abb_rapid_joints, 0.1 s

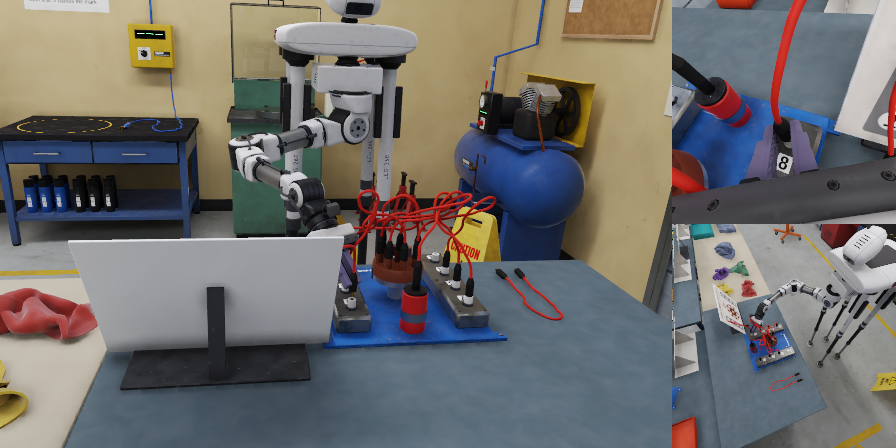R joints 66 81 -92 94 84 -40 -4, 893 -90 115, 64 38 -67, 50 -86 0, 16. Torso joints 674. Base. Camera 1907 -282 605, -93 14 -33, 14 99 4
MoveAbsJ [66.3,81.4,-92.2,93.9,84.1,-40.4,-3.6], vmax, fine, tool0;
g_MoveTo 15.6;
Set_torso [673.8];
Set_base [0.0,0.0,0.0];

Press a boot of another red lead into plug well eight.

MoveAbsJ [66.3,81.0,-93.3,93.6,83.8,-39.3,-3.8], vmax, fine, tool0;
g_MoveTo 0.0;
Set_torso [675.0];
Set_base [-0.1,0.0,0.0];
